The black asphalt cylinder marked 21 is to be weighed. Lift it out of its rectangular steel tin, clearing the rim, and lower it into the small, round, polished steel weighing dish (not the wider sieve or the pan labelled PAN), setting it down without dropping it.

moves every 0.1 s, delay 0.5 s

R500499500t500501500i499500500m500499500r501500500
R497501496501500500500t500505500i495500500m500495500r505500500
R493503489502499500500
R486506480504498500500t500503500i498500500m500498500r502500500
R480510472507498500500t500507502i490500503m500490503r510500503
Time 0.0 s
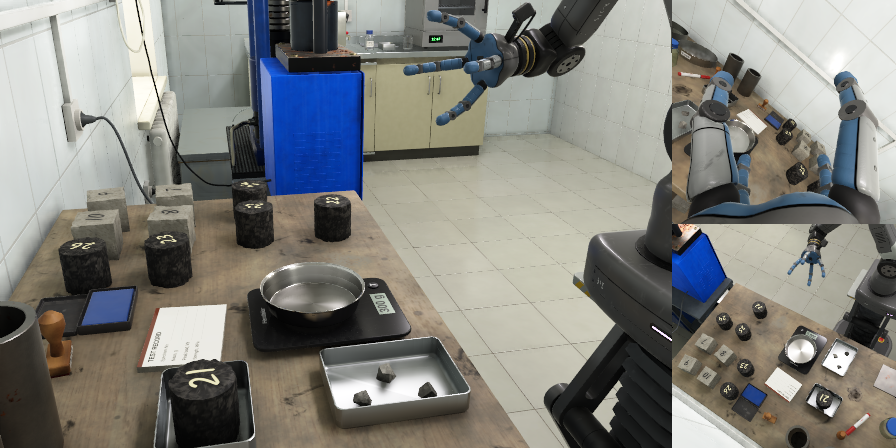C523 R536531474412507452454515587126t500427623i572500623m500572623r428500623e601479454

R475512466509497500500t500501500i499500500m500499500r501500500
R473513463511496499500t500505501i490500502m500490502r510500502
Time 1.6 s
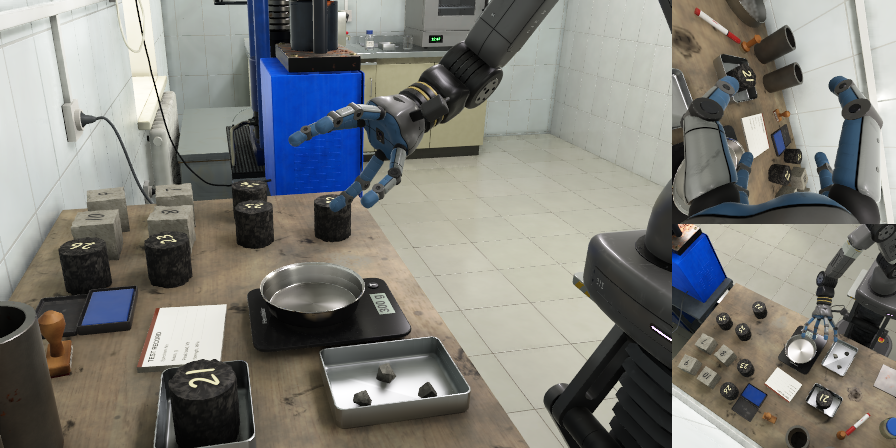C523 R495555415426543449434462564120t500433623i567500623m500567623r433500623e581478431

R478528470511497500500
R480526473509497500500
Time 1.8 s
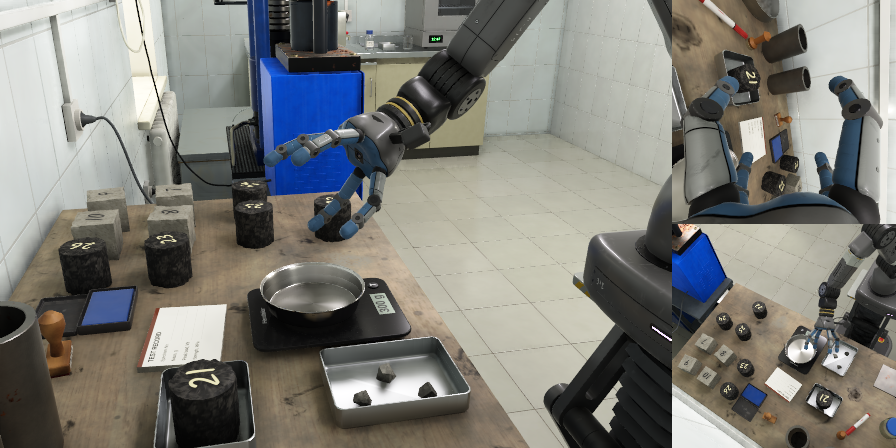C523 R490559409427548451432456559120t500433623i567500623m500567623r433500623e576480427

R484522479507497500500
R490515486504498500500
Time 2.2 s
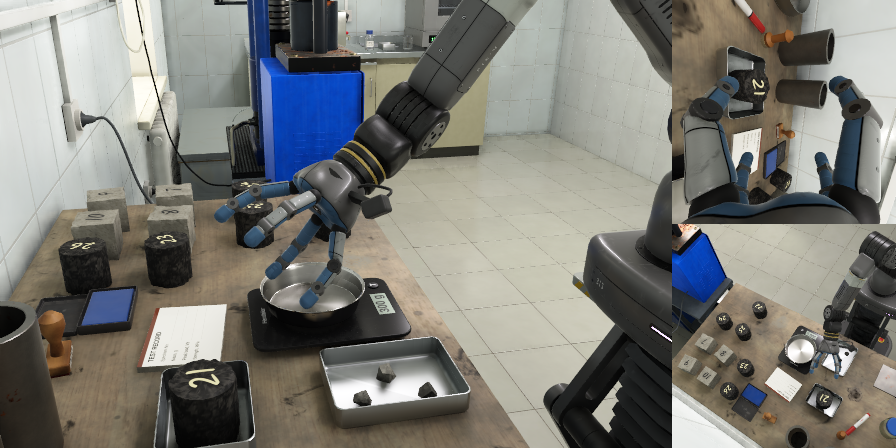C523 R480572395430557456428447545120t500433623i567500623m500567623r433500623e565488419

R500499501
hold
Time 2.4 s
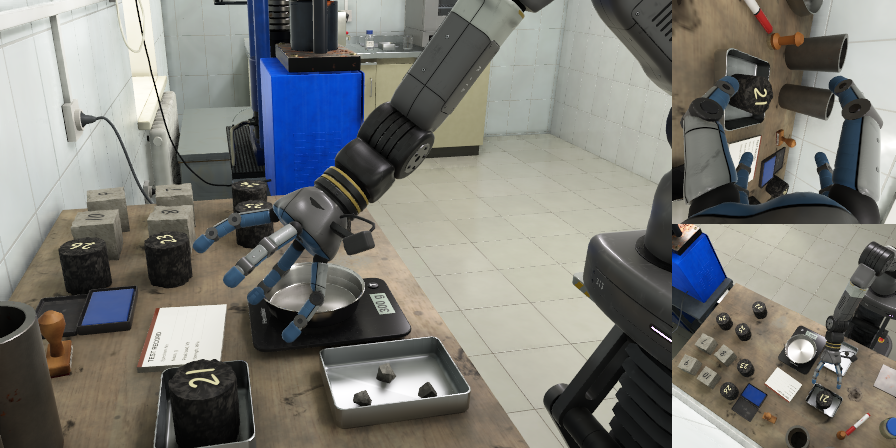C523 R476579389432560458427444539120t500433623i567500623m500567623r433500623e560492416

hold
hold
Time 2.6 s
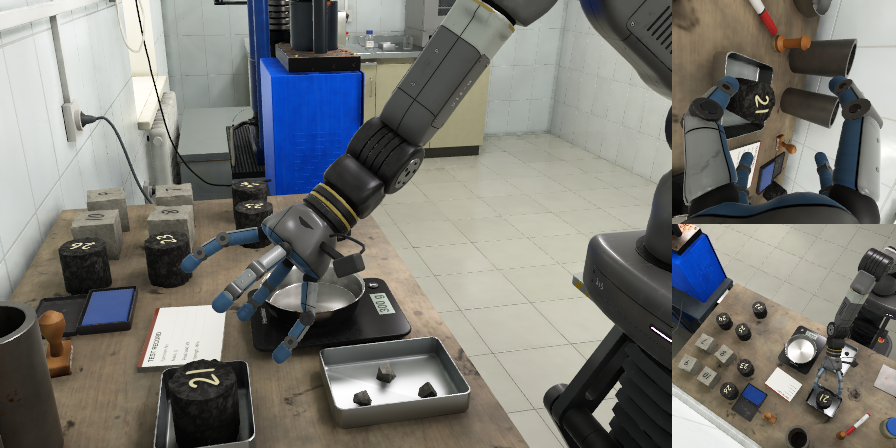C523 R475580387432560459427444538120t500433623i567500623m500567623r433500623e559494415

hold
R502498501
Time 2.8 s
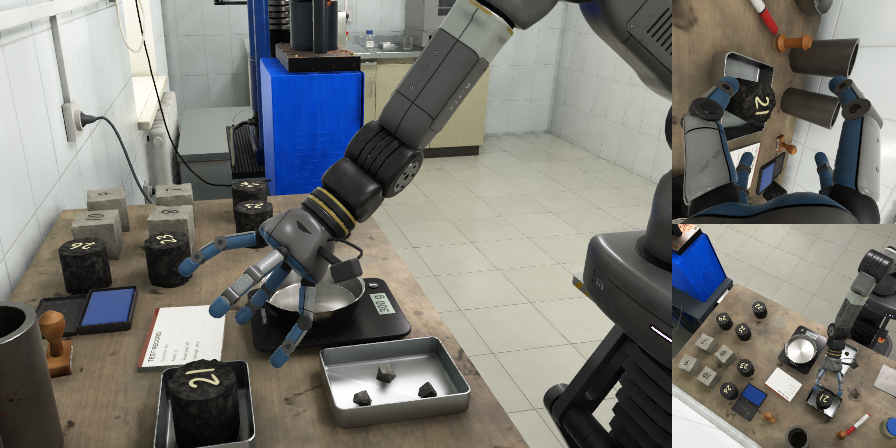C523 R474580387432560459427444539120t500433623i567500623m500567623r433500623e559494415

hold
R501498501
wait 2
R494503498
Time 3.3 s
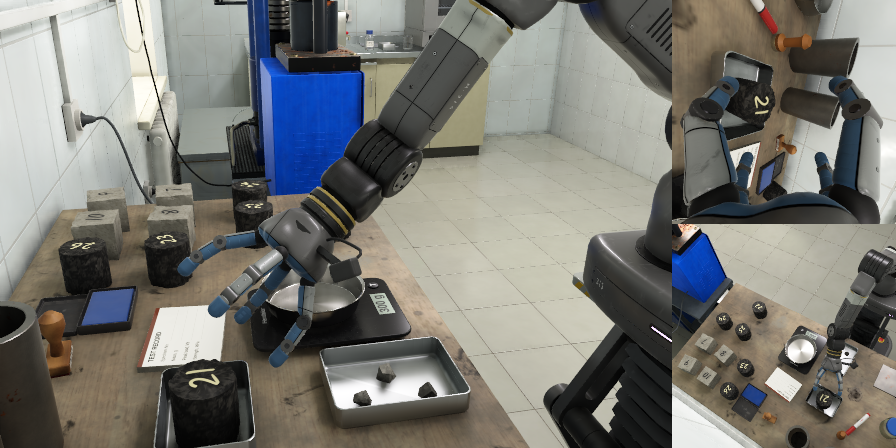C523 R475580387432560459427444539120t500433623i567500623m500567623r433500623e559494415

R487508495
R481514492
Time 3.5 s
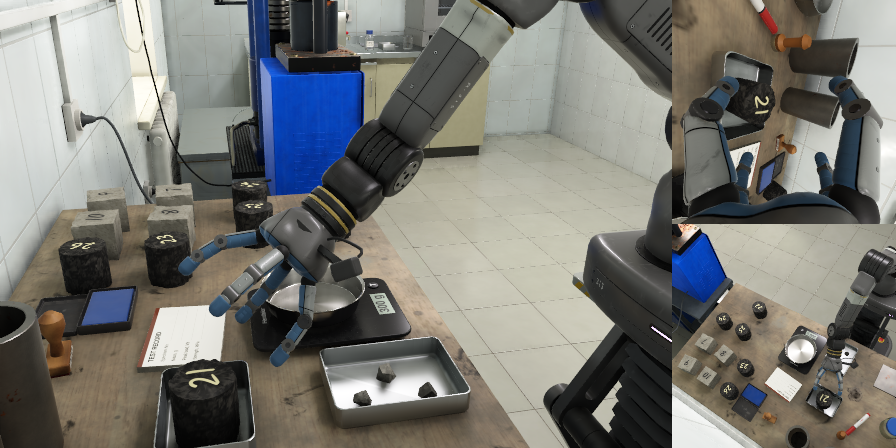C523 R475580387432560459427444539120t500433623i567500623m500567623r433500623e559494415

R478518490
R481519492
R487516494
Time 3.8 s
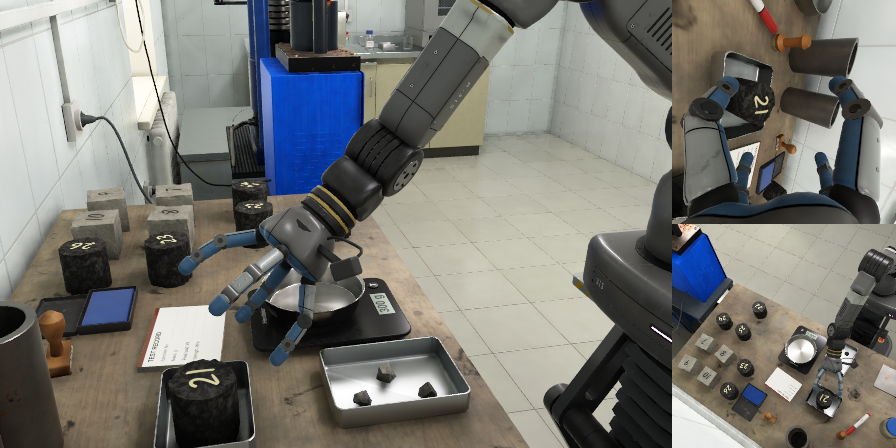C523 R474580387432560459427444539120t500433623i567500623m500567623r433500623e558495414

R492512496
R495509497
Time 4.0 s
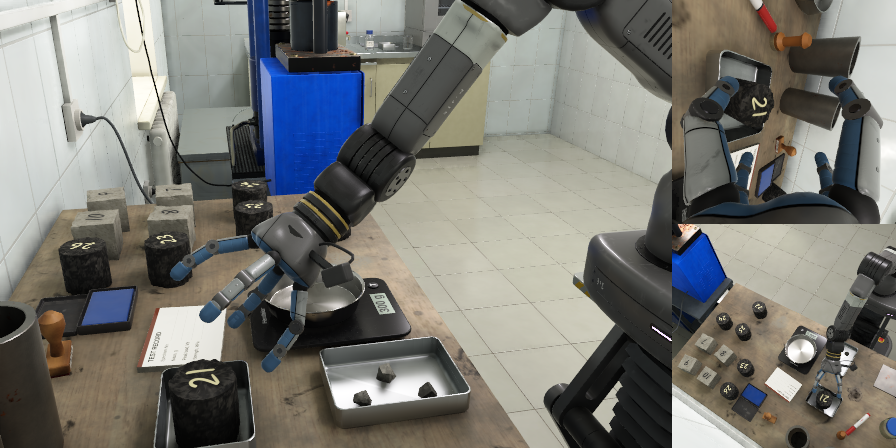C523 R469584385432560459427444539120t500433623i567500623m500567623r433500623e555499413

R498505499
hold
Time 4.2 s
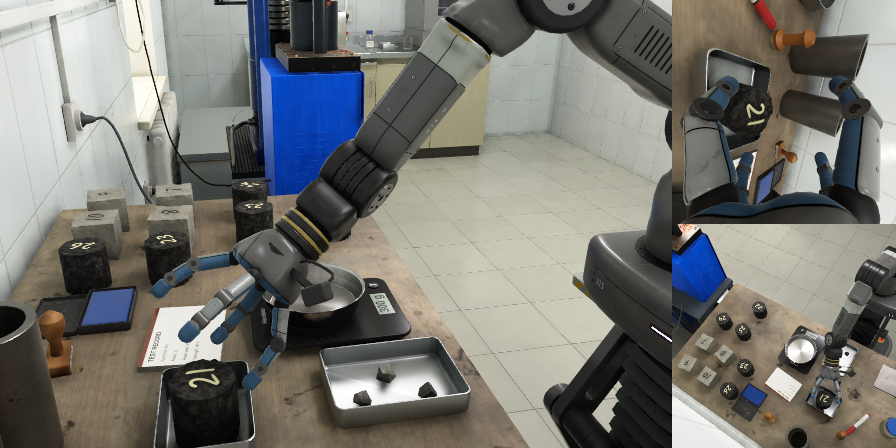C523 R464589383432560459427444538120t500433623i567500623m500567623r433500623e552505412

hold
Rt500506501i495500500m500495500r505500500
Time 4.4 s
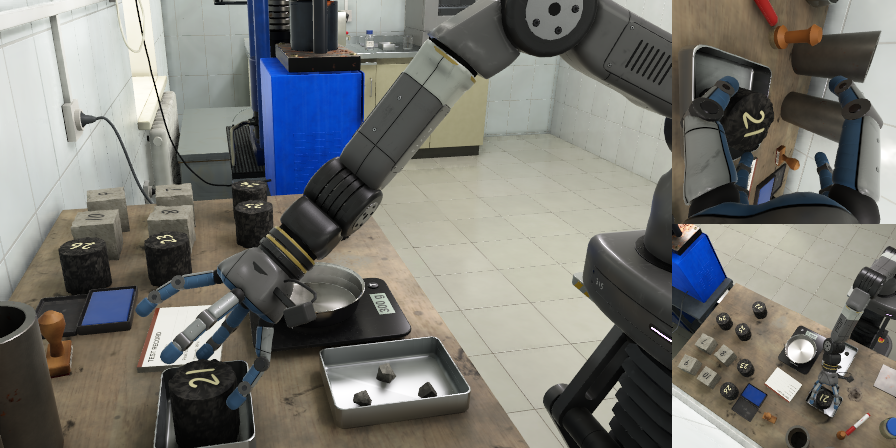C523 R462592382432560459427444538120t500433623i567500623m500567623r433500623e550508411

Rt500514501i489500500m500489500r511500500
Rt500513500i489500500m500489500r511500500
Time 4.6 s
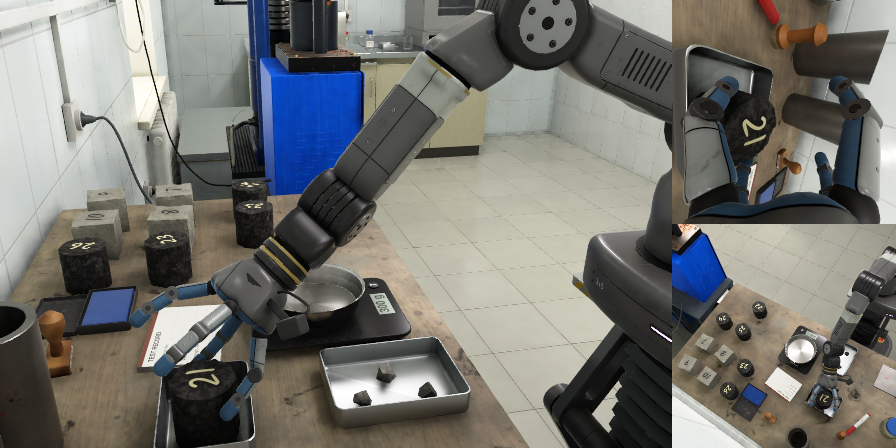C523 R462593381432560459427444538120t500433623i567500623m500567623r433500623e549510411

Ri489500500m500489500r511500500
Rt500493500i489500500m500489500r499500500
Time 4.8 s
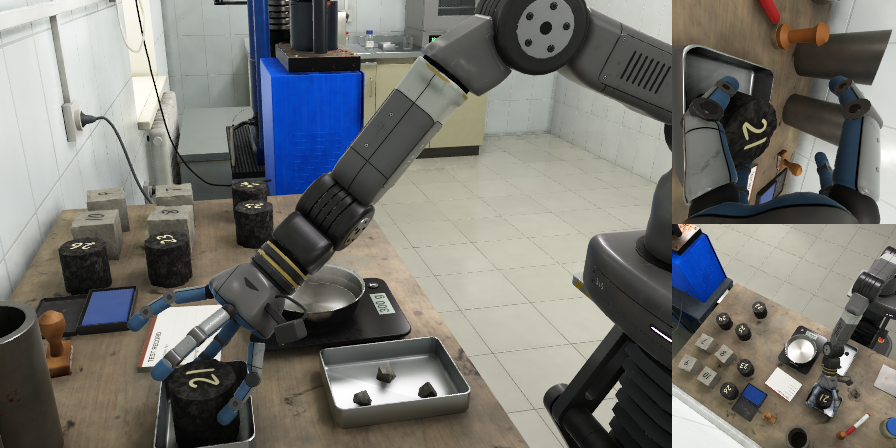C523 R462593381432560459427444539120t500433623i567500623m500567623r433500623e549510411

Ri489500500m500489500
Ri489500500m500489500
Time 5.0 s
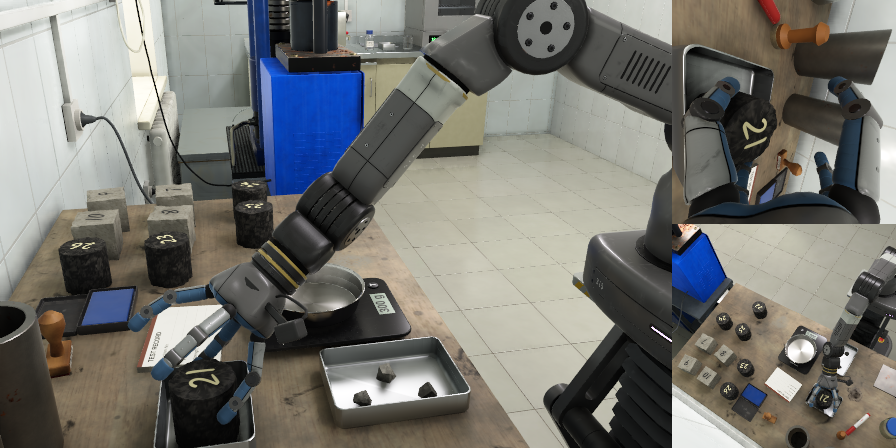C523 R462593381432560459427444539110t500439624i562500624m500562624r438500624e549510411

Ri489500500m500489500r499500500
Rt500510500i494500499m500494499r508500500
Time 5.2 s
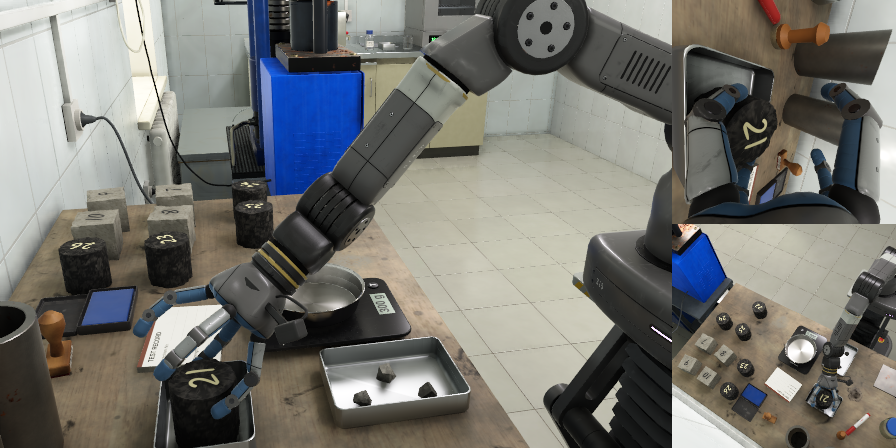C523 R462593381432560459427444539099t500443623i555500623m500555623r442500623e549510411

Rt500523500i480500496m500480496r526500499
Rt500514500i496500500m500496500r503500500
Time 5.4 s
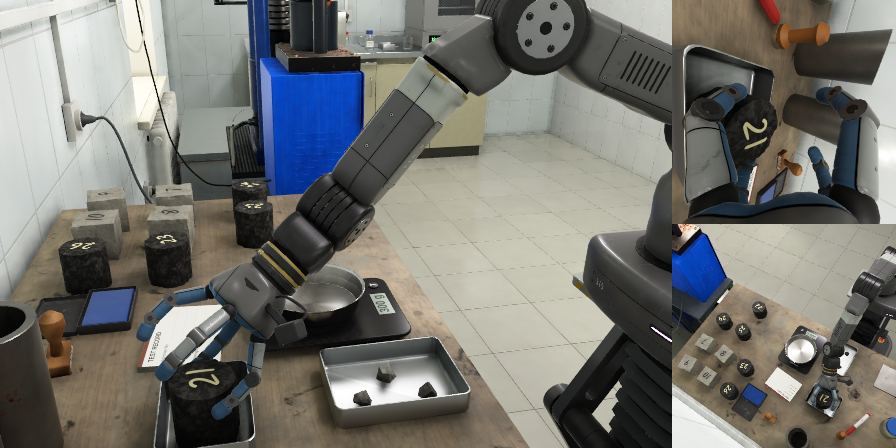C523 R462593381432560459427444539097t500437624i547500623m500547623r441500623e549510411

Rt500507500i493500499m500493499r508500501
Rt500518499i485500495m500485495r525500499
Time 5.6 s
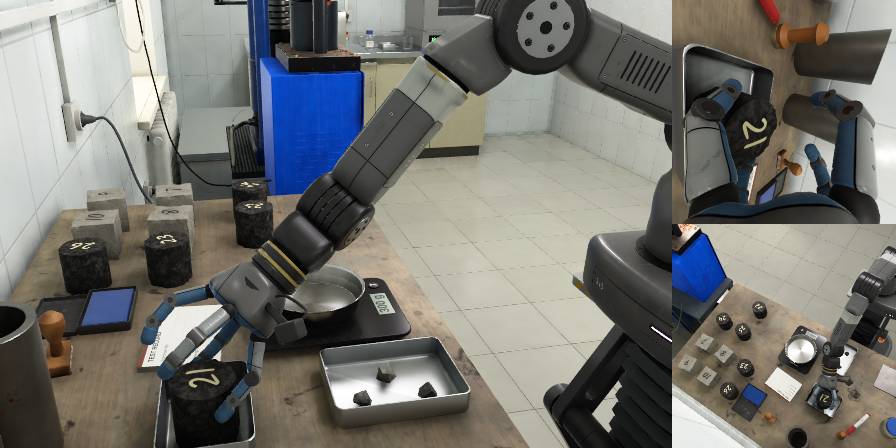C523 R462593381432560459427444539094t500436624i543500624m500543624r441500623e549510411

Rt500528496i472500487m500472487r541500493
R501497501t500530496i473500487m500473487r543500492
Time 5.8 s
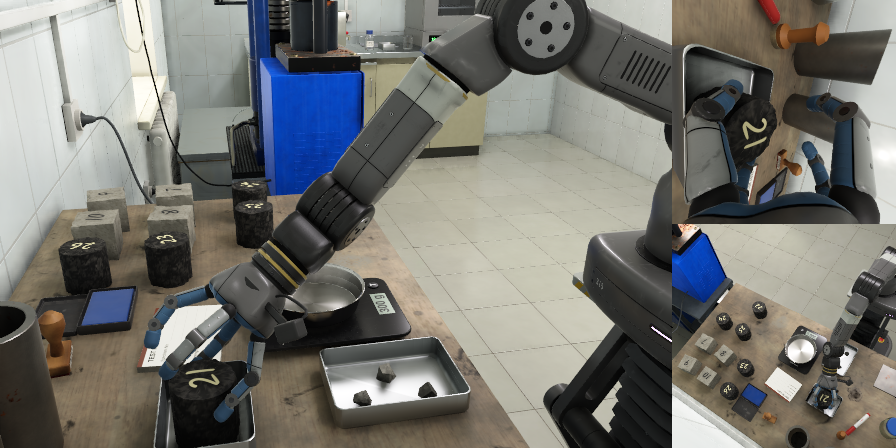C523 R462593381432560459427444538076t500443624i533500622m500533622r445500623e549510411

R501490501i485500493m500485493
R501481501t500528497i497500501m500497501r541501493
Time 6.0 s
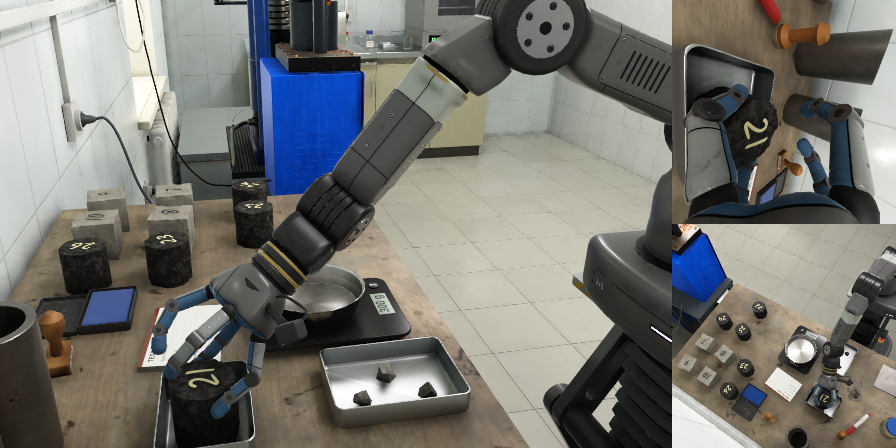C523 R462593381432560459427444538075t500444623i532500622m500532622r443500623e549510411

R502469501i501500503m500502503r541501493
R503462501
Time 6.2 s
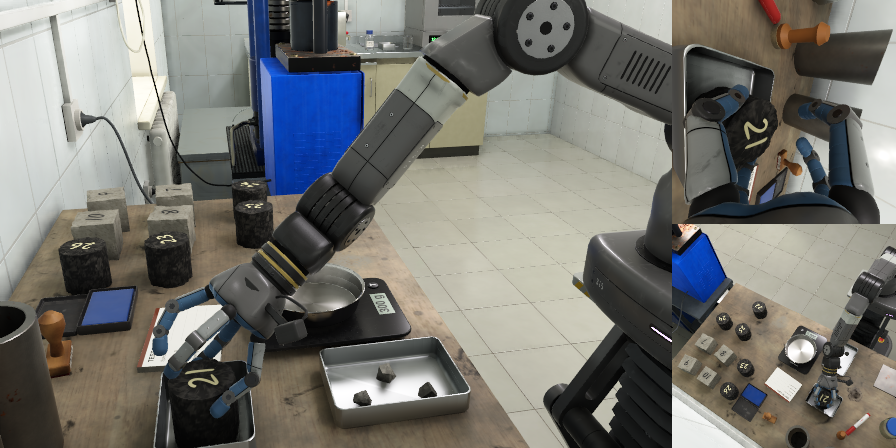C523 R462593381432560459427443538061t500445623i520500618m500520618r444500623e549510411

R503465501i499500499m500499499r541501492
R502474501r541501493
